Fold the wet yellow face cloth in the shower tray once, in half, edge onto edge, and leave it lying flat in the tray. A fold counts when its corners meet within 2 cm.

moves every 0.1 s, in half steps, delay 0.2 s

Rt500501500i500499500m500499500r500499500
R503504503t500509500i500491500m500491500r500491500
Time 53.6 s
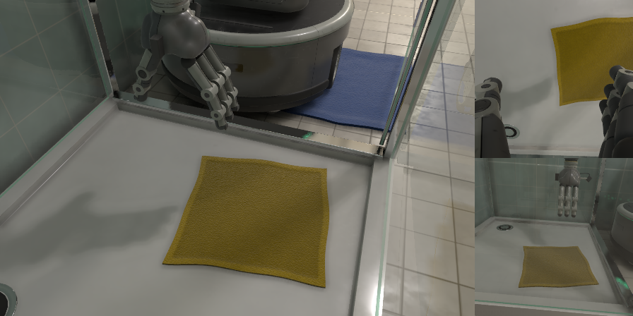C543 R471602395500600500594500467152t500408676i530590678m500590678r470590678e471473474

R505510509499502499500t500512500i500488500m500488500r500488500
R509516513499504499500t500510499i500489499m500489499r500489499
R511520515499504499500t500508499i500490499m500490499r500490499
R514524517500504497500t500507500i500489500m500489500r500489500
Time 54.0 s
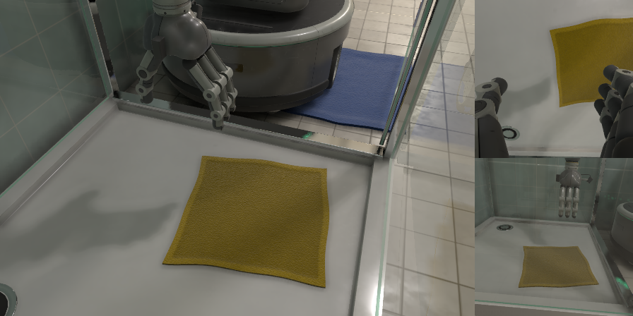C543 R472604396501600499594499465135t500419676i530578678m500578678r470578678e471473474

R514528517t500507500i500488500m500488500r500488500
R512530516499502499500t500507500i500488500m500488500r500488500
R512530513499504499500t500508499i500488500m500488500r500488500
R511530515500504497500t500508499i500488500m500488500r500488500
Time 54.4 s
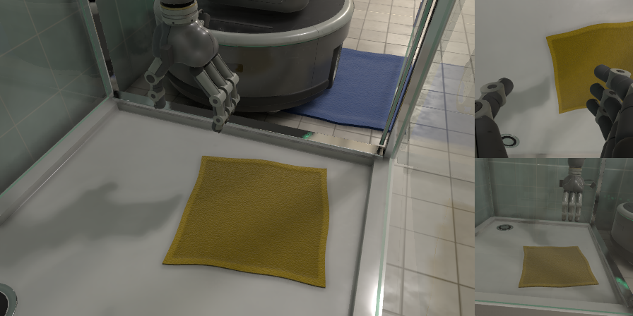C543 R475609399502600499593498463116t500426676i530565678m500565678r470565678e471473474

R509532513t500509500i500488500m500488500r500488500
R507532510499502499500t500510500i500488500m500488500r500488500
R507534510499504499500t500511500i500488500m500488500r500488500
R505534509497504497500t500511500i500488500m500488500r500488500
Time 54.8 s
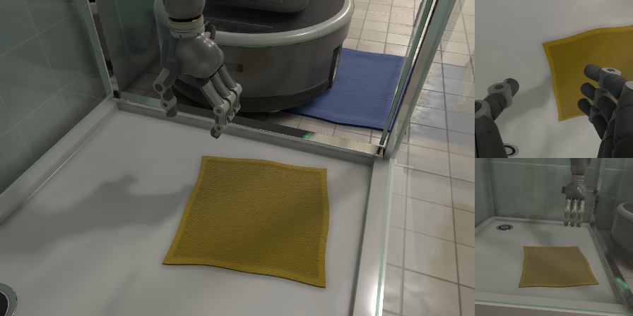C543 R477617403503600499592496461089t500437676i530549678m500549678r470549678e470476471

R507534507497504497500t500511500i500488500m500488500r500488500
R505534506t500511500i500489500m500489500r500489500
R504534504499502499500t500512500i500495500m500495500r500495500
R503534506499504499500t500512500i500496500m500496500r500496500
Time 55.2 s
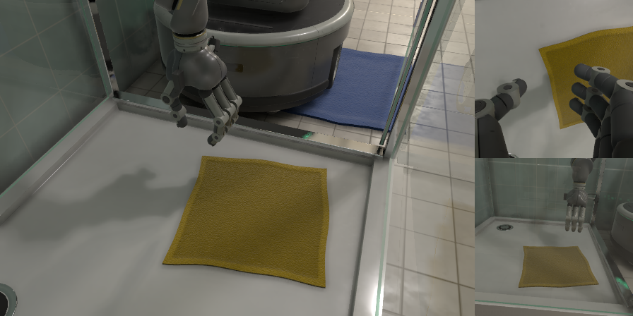C543 R479625404505600497591494458062t500449676i530534678m500534678r470534678e469479467

R501536504500504497500t500512500
R501532501t500504500i500499500m500499500r500499500
R501526501499504499500t500508498i500495499m500495499r500495499
R500520500t500505500i500499500m500499500r500499500
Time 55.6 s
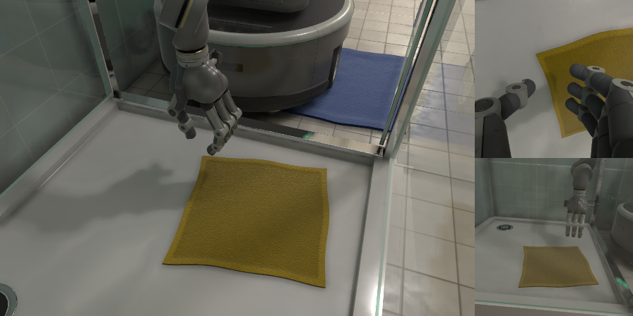C543 R479633405507600497590493456046t500461676i530531678m500531678r470531678e467483463

R500514500499502499500t500502500
R500508500499502499500t500511498i500496499m500496499r500496499
Rt500502500i500501500m500501500r500501500
hold
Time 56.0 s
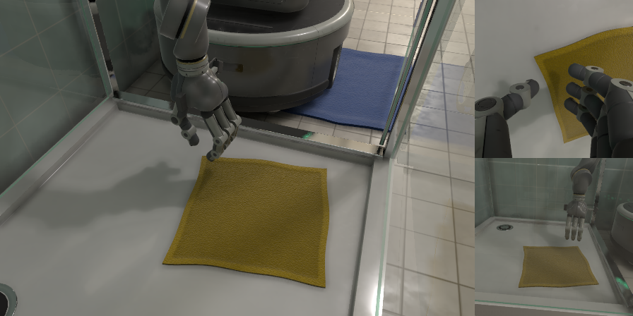C543 R479636405507600496588492454040t500465676i530529678m500529678r470529678e466485462

Ri500503501m500503501r500503501
hold
R505510509
R512526519500496500500
R515542525500492500500
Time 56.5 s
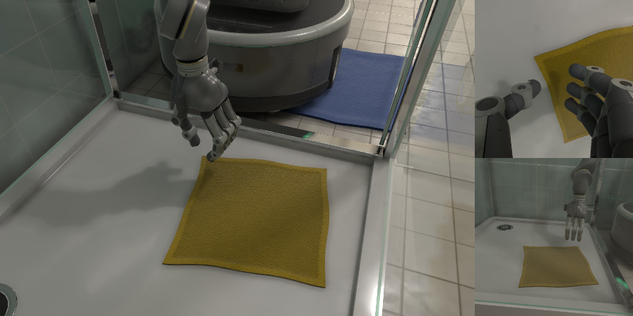C543 R479636405507600496588491454039t500468676i530530678m500530678r470530678e466485461

R512554522500494500500
R509554516500494500500
R505544509500494500500
R501530504500496500500
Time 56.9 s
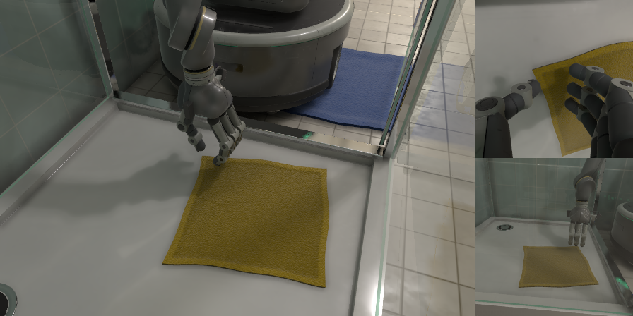C543 R482646410508600497590491458039t500468676i530530678m500530678r470530678e467490456

R501520501
R503514500
Rt500498501
Rt500498502
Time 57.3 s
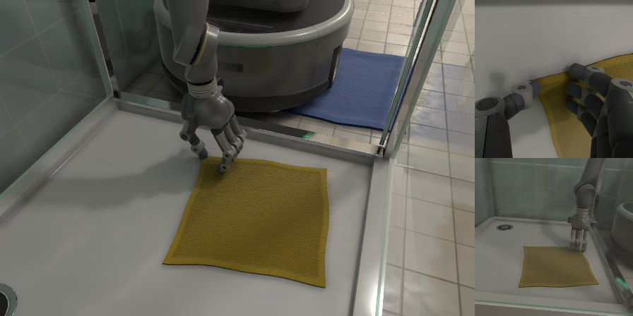C543 R482651411507600497591492460038t500469675i530530678m500530678r470530678e468493453

hold
Rt500497502i500499500m500499500r500499500
R503510500499498496500t500499501
R504508499t500503500i500496499m500496499r500496499
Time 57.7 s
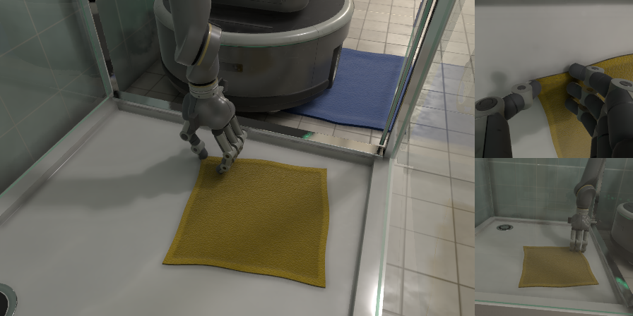C543 R482651411506600497591493460038t500469675i530530678m500530678r470530678e469493453

R506506497497500494500t500507499i500495499m500495499r500495499
R506506497t500509498i500495499m500495499r500495499
R507506499499500493500i500496499m500496499r500496499
R507506499t500506499i500496499m500496499r500496499
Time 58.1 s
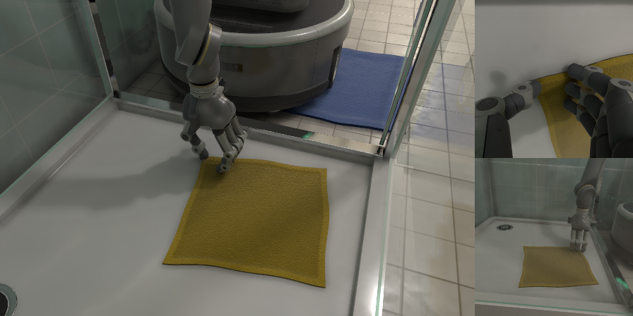C543 R483651410507600497592492460033t500470675i530527678m500527678r470527678e469493453

R507504499497500494500
R507504499497500494500t500503500i500497500m500497500r500497500
R504504499t500502500
R506502497497500494500t500502500i500497500m500497500r500497500
